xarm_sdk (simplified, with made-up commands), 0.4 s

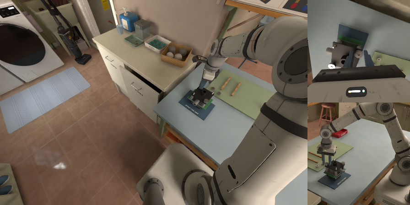R 480 291 133, 0 0 -100, 93 37 0, 31. Base. Camera -27 197 626, 38 37 -85, 69 -72 0
arm.set_servo_cartesian([480.4, 290.6, 133.4, -179.8, 0.0, 112.0])
arm.set_gripper_position(236)
base.move(0.0, 0.0, 0.0)

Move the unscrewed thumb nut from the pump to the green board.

arm.set_servo_cartesian([480.6, 291.4, 133.6, -179.8, -0.1, 60.6])
base.move(0.1, 0.0, 0.0)
